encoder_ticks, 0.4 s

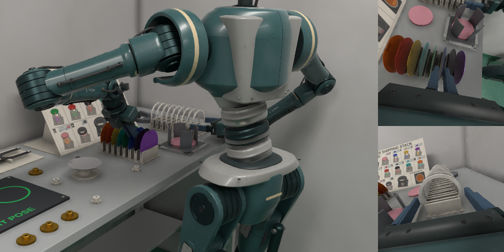R joints 18 62 -73 104 -86 -43 -40, 453 -242 51, 94 34 -8, 35 -94 0, 110. L joints 54 60 -80 122 -110 46 -10, 384 115 91, 20 -56 -80, -94 -35 1, 12. Torso joints 485. Base. Camera -782 848 533, 74 -61 -29, -63 -77 4
2254,2751,1215,3227,1066,1555,1596,110,2660,2727,1139,3439,792,2567,1939,12,485,0,0,2048

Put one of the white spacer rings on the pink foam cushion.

2255,2751,1215,3227,1066,1555,1596,95,2661,2728,1140,3440,793,2568,1941,0,485,0,0,2048
